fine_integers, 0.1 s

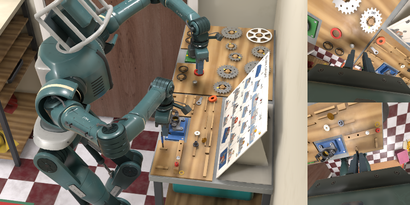R 385 -137 117, 1 0 -100, -1 -100 0, 5. L 467 242 112, -1 -1 -100, 33 -94 0, 24. Base. Camera 630 -1411 1428, -16 73 -67, 98 17 -5
38485,-13696,11727,-31404,214,-122,481,46651,24170,11206,30926,5246,-149,2389,0,0,0

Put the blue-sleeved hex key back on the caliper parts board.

38420,-15896,10961,-31441,215,-106,652,46646,24180,11181,30927,5250,-147,2389,-1,1,0
